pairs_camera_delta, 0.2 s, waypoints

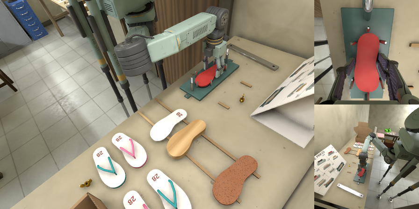R 259 -165 863, 17 64 75, 66 50 -57, 63. Base. Camera 632, -17 -63 -76

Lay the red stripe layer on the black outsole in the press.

position x=+0 y=-1 z=-1 rotation rx=+0.3 ry=+0.4 rz=+0.3 grip=+12 | base forward=+1 left=+0 turn_left=+0.0
